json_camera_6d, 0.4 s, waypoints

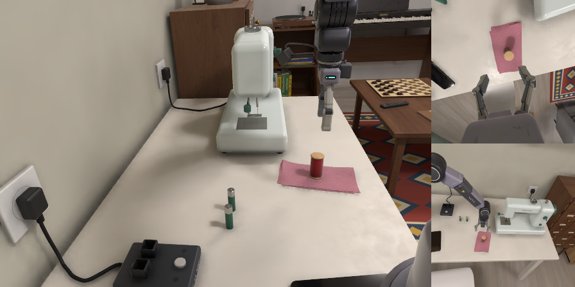R 215 -51 630, 6 89 45, 18 -45 87, 60. Camera 1156, -7 -89 -45
{"arm": {"position": [0.215, -0.051, 0.630], "rotation": [-0.982, -0.027, 0.186, 0.178, -0.453, 0.874], "gripper": 0.060}}

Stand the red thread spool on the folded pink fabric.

{"done": true}
